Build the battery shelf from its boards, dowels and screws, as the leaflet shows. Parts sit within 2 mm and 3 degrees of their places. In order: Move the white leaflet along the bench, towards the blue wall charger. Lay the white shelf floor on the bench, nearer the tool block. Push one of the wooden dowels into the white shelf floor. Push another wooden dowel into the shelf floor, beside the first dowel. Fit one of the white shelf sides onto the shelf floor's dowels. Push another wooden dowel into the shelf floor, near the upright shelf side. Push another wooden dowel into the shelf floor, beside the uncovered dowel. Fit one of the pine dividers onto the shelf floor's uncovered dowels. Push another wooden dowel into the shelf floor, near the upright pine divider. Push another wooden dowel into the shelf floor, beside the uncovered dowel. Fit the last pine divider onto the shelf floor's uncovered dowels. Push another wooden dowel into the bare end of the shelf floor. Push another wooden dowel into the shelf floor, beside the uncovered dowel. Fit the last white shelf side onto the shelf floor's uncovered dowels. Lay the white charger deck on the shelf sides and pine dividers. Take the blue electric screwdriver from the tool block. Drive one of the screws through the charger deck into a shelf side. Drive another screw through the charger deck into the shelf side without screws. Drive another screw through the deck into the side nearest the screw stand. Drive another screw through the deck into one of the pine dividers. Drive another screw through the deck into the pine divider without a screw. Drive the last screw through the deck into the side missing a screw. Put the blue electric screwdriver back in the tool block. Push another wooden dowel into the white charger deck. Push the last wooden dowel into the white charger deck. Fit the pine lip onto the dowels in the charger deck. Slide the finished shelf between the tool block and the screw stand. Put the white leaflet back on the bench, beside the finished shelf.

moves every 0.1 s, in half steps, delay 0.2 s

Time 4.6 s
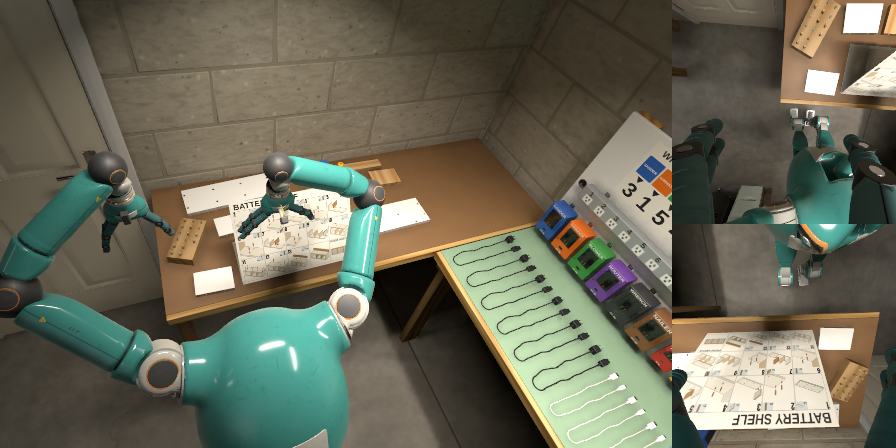C550 R488724431501600499407500464126t500398626i512602629m488602629e551701448 L402710404500600500593500537126t500575645i512426647m488426647e367687350

B510472519
B510470521
B511467522
B512465524
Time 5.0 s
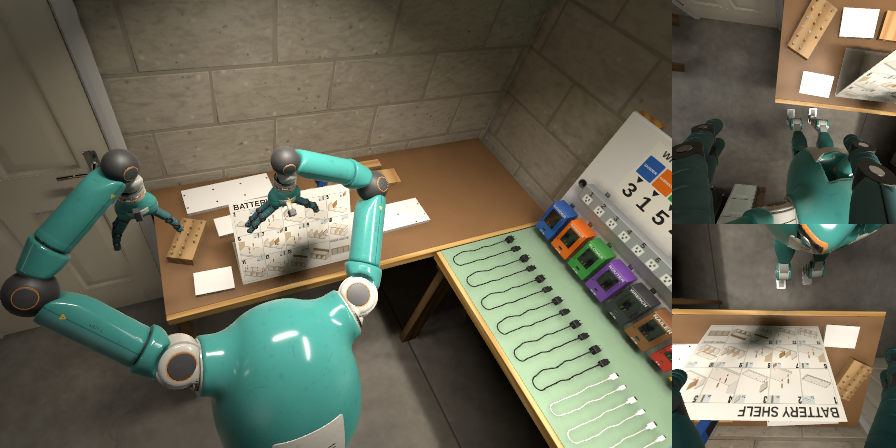C550 R493724439501600499409500459126t500398626i512602629m488602629e555701462 L408710408500600500591500542126t500575645i512426647m488426647e377687351

B513464525
B513463525
B513462526
B514462526
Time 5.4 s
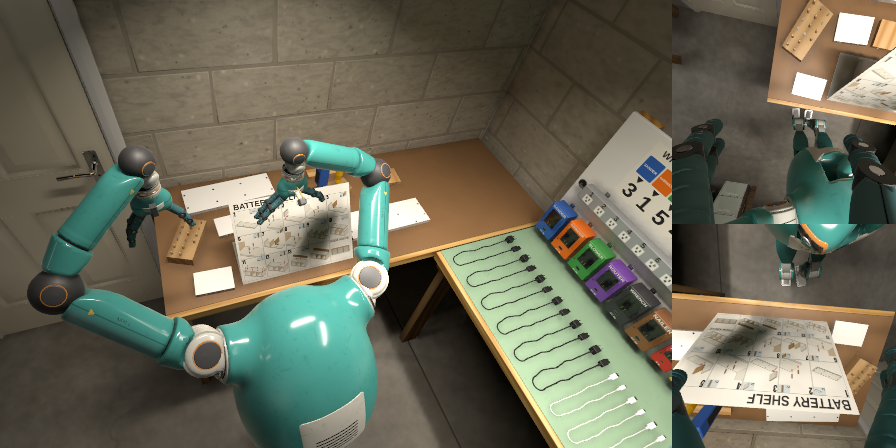C550 R497724448501600499412500453126t500398626i512602629m488602629e557701473 L415710411500600500588500548126t500575645i512426647m488426647e386687353

B513463525
B513464525
B512465524
B511467523
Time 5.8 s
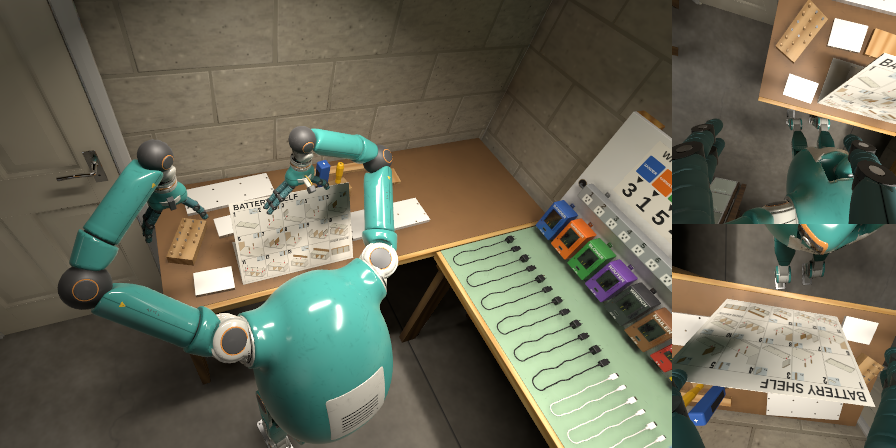C550 R502724461501600499416500445126t500398626i512602629m488602629e560701493 L424710418500600500584500555126t500575645i512426647m488426647e401687357

B510469521
B510473518
B509476516
B507479514
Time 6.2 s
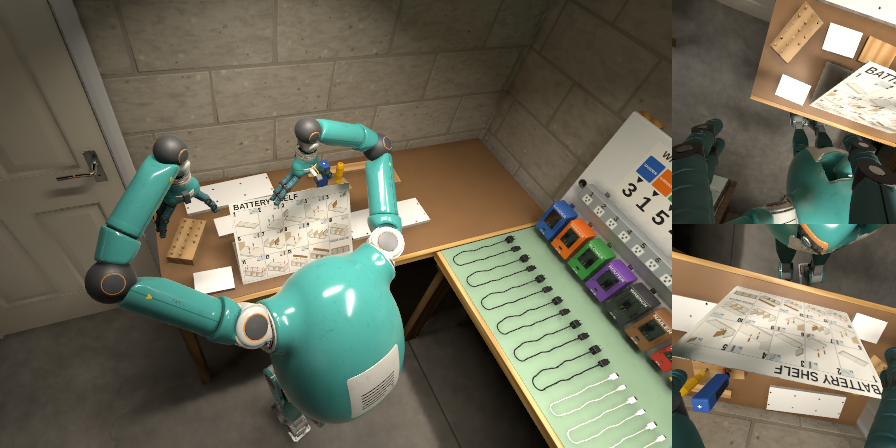C550 R505724471501600499420500440126t500398626i512602629m488602629e561701506 L430710423500600500580500560126t500575645i512426647m488426647e411687361

B506482512
B504487509
B503491506
B502495503
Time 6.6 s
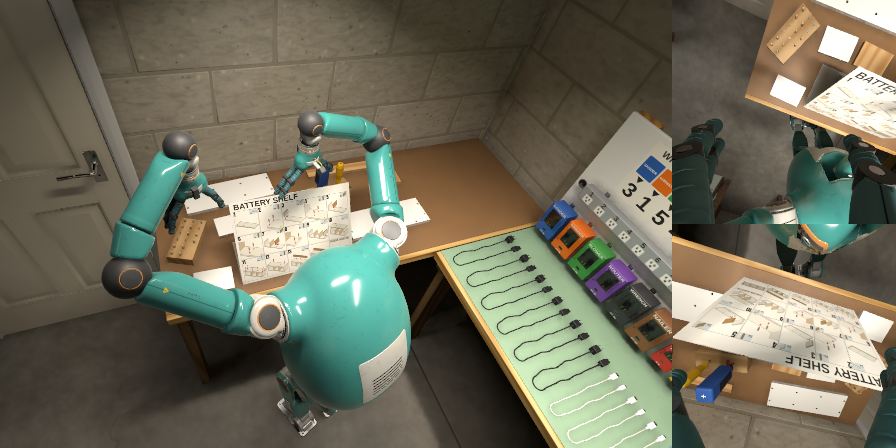C550 R507724478501600499423500437126t500398626i512602629m488602629e561701514 L433710426500600500577500564126t500575645i512426647m488426647e416687363

hold
hold
hold
hold
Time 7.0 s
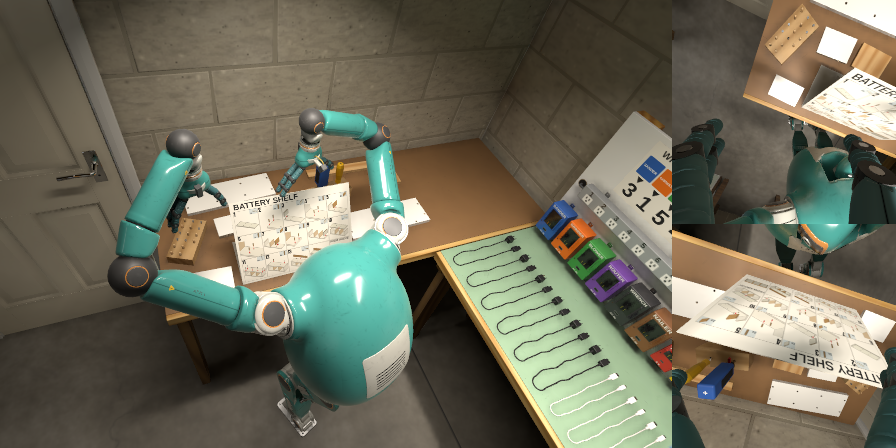C550 R507724479501600499423500436126t500398626i512602629m488602629e561701516 L434710427500600500577500564126t500575645i512426647m488426647e417687364

hold
R496502502500516500500t500504504i500495503m500495503e510490497
R492506505500532500500t500512510i500487508m500487508e519474490
R489506507500546500500t500512510e528460483
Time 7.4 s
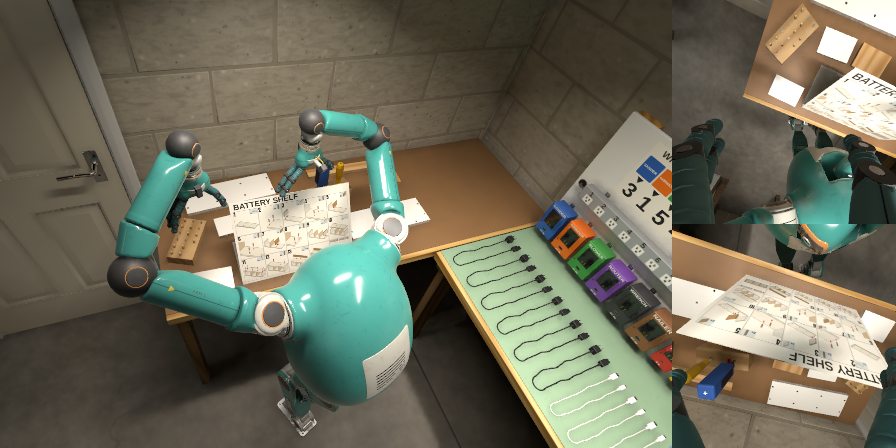C550 R507724479501600500422500437126t500398626i512602629m488602629e562700515 L434710427500600500577500564126t500575645i512426647m488426647e417687364

R487508509500556500500t500512510i500488508m500488508e530456479
R487510509500560502500t500511509i500490507m500490507e522468483
R487508509500560502500t500511508i500487509m500487509
R485508510500560502500t500514508i500487508m500487508
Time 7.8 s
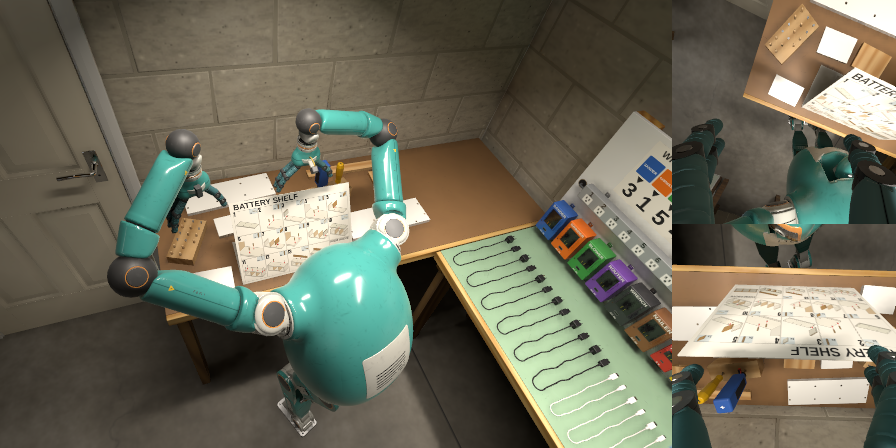C550 R504726481501600499405501470126t500411637i512588638m488588638e567692511 L434710427500600500577500564126t500575645i512426647m488426647e417687364

R485510510500560500500t500515504i500486505m500486505
R485510510500558496500i500485503m500485503
R485510510497558490500i500488501m500488501
R485510508494556483500t500499500i500488500m500488500e471492491
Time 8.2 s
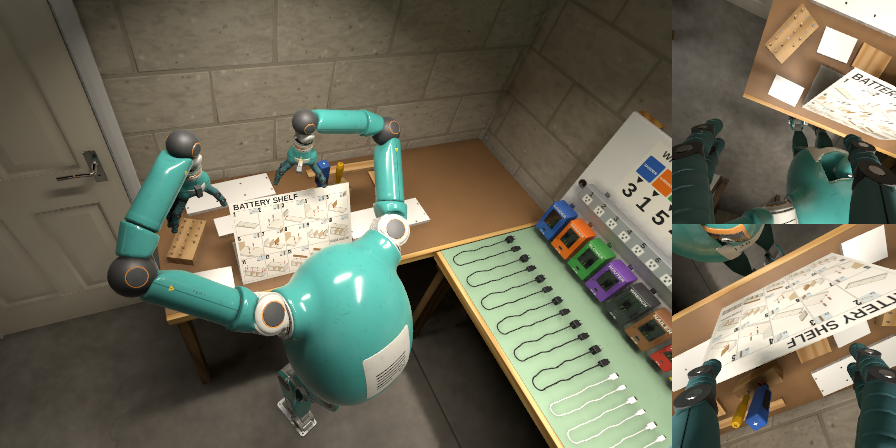C550 R502727483500600499400501509126t500425645i512575646m488575646e567691511 L434710427500600500577500564126t500575645i512426647m488426647e417687364

R485510510489554477500i500489500m500489500e467492490
R485510510487554475500t500502501i500489500m500489500
R487510511483554478500t500511500i500489500m500489500
R487510511482552480500t500512500i500489500m500489500
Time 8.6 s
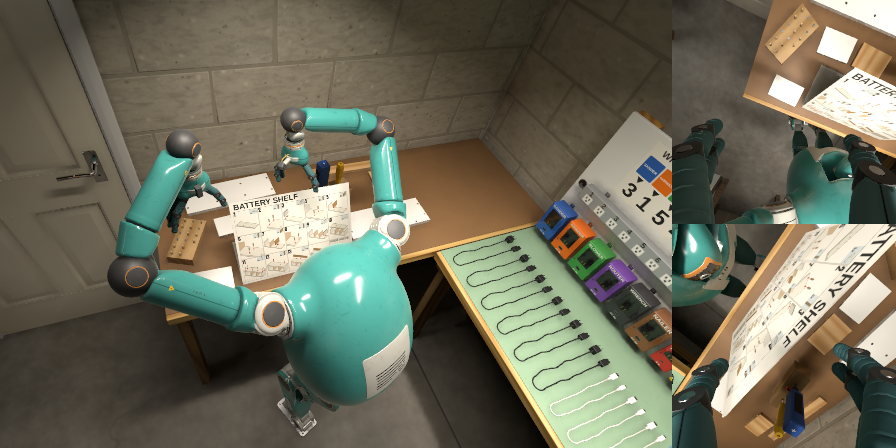C550 R498730485513599490417516553112t500429646i512558647m488558647e559690509 L434710427500600500577500564126t500575645i512426647m488426647e417687364

R487510511480552480500t500512500i500489500m500489500
R487510511478552482500t500510500i500489500m500489500
R489510509478548486500t500509500i500488500m500488500
R493508507481538492500t500510500i500488500m500488500
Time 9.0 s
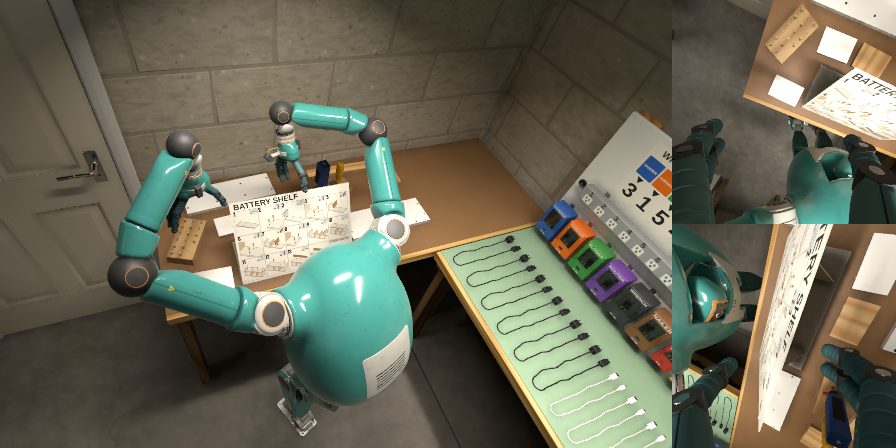C550 R496731486521594472443535574089t500441646i512547647m488547647e556692510 L434710427500600500577500564126t500575645i512426647m488426647e417687364

R497506506487526495500t500510500i500488500m500488500
Rt500511500i500495500m500495500
R498500500498504498500t500510500i500495500m500495500
Rt500510500
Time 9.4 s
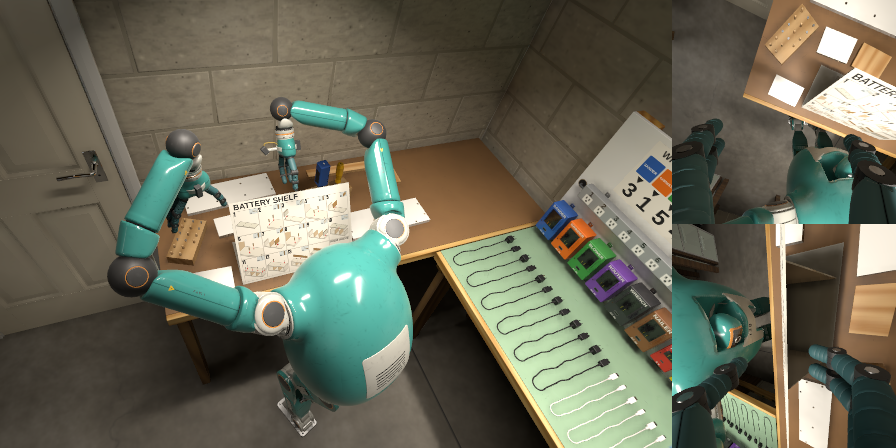C550 R494733488517587453470550582061t500454646i512532647m488532647e557696512 L434710427500600500577500564126t500575645i512426647m488426647e417687364

Rt500512500
Rt500504499i500496499m500496499
Rt500515496i500487497m500487497
Rt500504499i500498499m500498499
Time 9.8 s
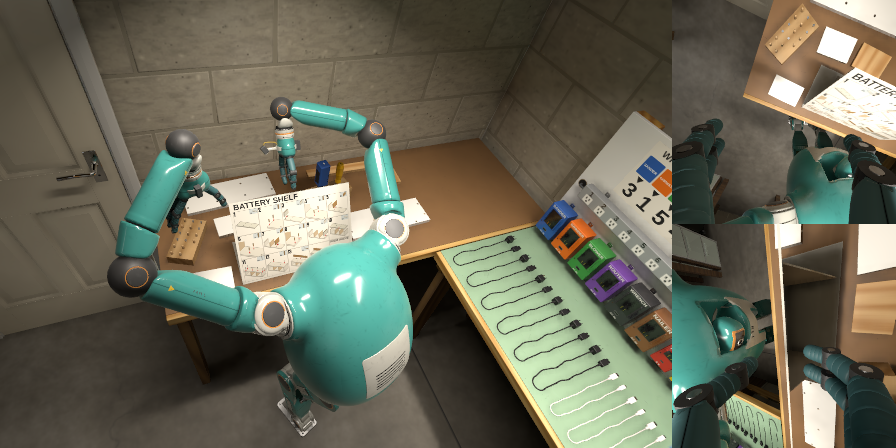C550 R493733487517586453471550581046t500466646i512529647m488529647e556696512 L434710427500600500577500564126t500575645i512426647m488426647e417687364

Rt500515497i500491498m500491498
Rt500497501i500506501m500506501
Rt500497501
R502502500t500493502
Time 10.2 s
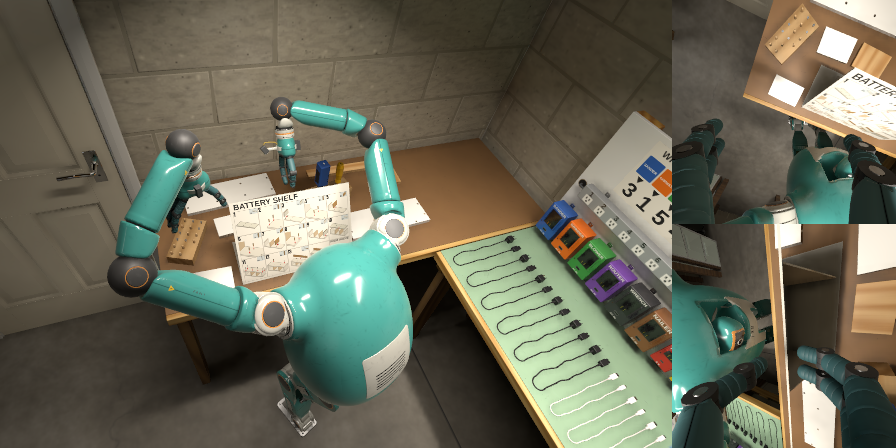C550 R493733487517587453471550581031t500474644i512523645m488523645e556696512 L434710427500600500577500564126t500575645i512426647m488426647e417687364

R503514494
R505528487
R504536483
R504536483
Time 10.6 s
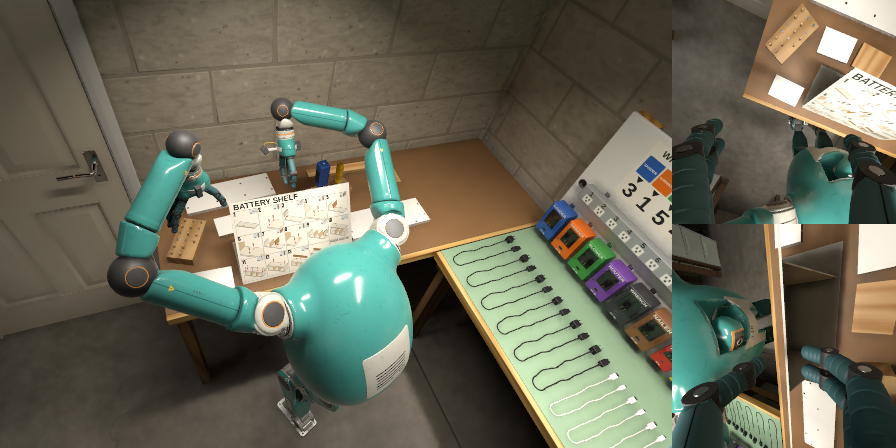C550 R494735486517587453471550582039t500471645i512527646m488527646e558697513 L434710427500600500577500564126t500575645i512426647m488426647e417687364

R506534483500498500500
R505528487
R503518494
hold
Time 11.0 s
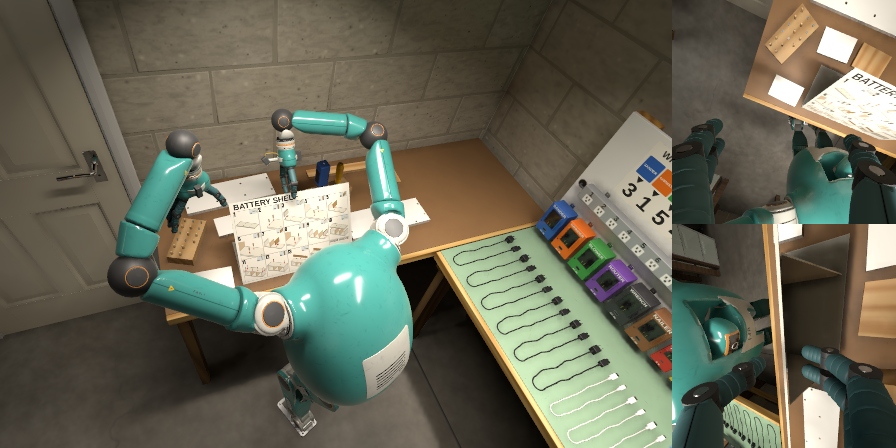C550 R495742483518587453470550581039t500471645i512527646m488527646e559700515 L434710427500600500577500564126t500575645i512426647m488426647e417687364

R500500500
Rt500504500i500497500m500497500
Rt500505500i500496500m500496500
Rt500505500
Rt500505500i500496500m500496500
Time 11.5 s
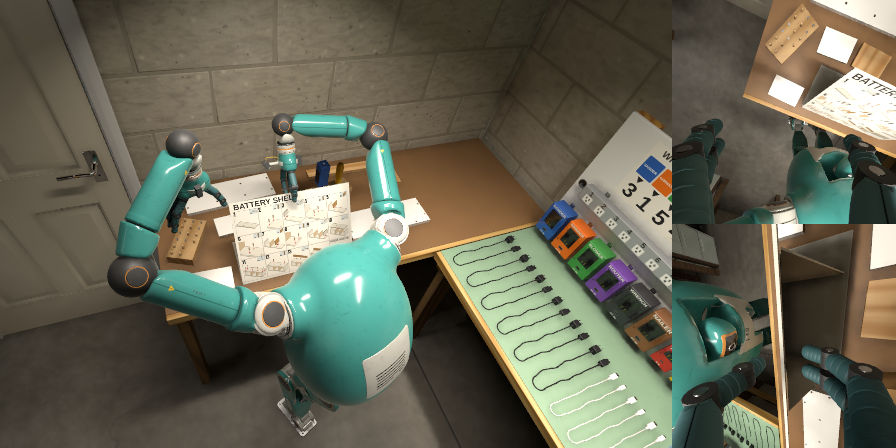C550 R495744483518587453470550581038t500471645i512527646m488527646e559700515 L434710427500600500577500564126t500575645i512426647m488426647e417687364

Rt500505500i500496500m500496500
Rt500505500
Rt500505500i500496500m500496500
Rt500505500i500496500m500496500
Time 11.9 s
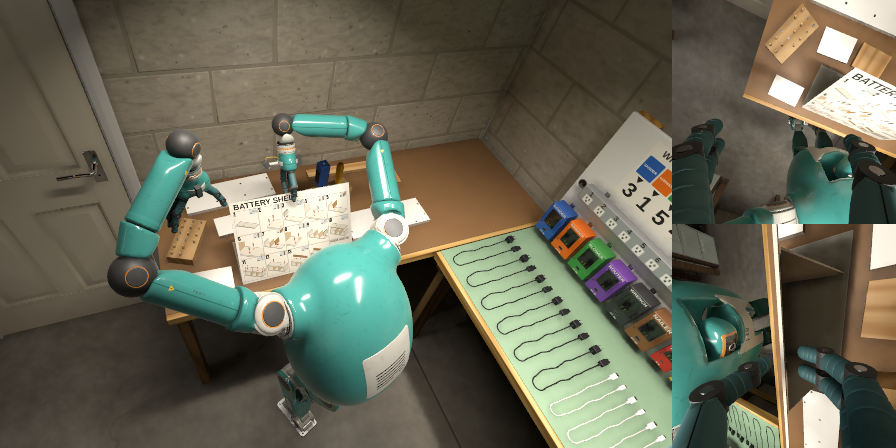C550 R495743483518587453470550581026t500479645i512522646m488522646e559700515 L434710427500600500577500564126t500575645i512426647m488426647e417687364

Rt500505500
Rt500505500i500496500m500496500
Rt500505500i500496500m500496500
Rt500505500
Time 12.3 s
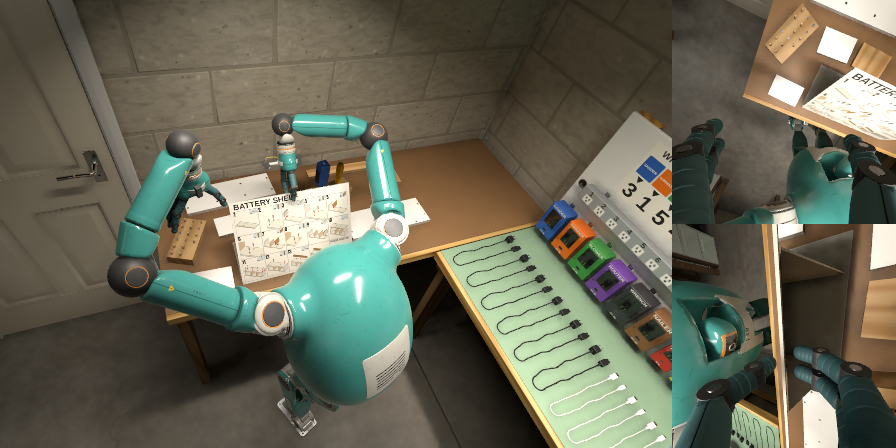C550 R495743483518587453470550581016t500484645i512518646m488518646e559700515 L434710427500600500577500564126t500575645i512426647m488426647e417687364

Rt500505500i500496500m500496500
Rt500505500i500496500m500496500
Rt500500499
Rt500499500i500496501m500496501
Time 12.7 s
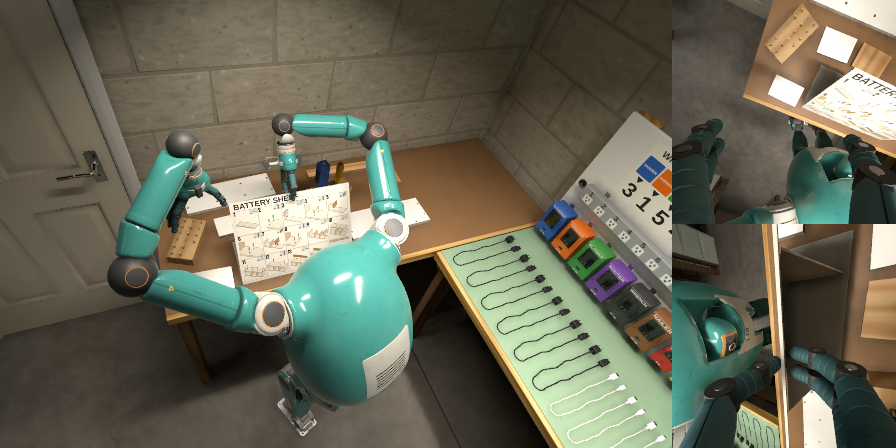C550 R495743482518587453470550581007t500490646i512514646m488514646e559700515 L434710427500600500577500564126t500575645i512426647m488426647e417687364

Ri500496501m500496501
Ri500496500m500496500
Ri500494500m500494500
Rt500505498i500496498m500496498
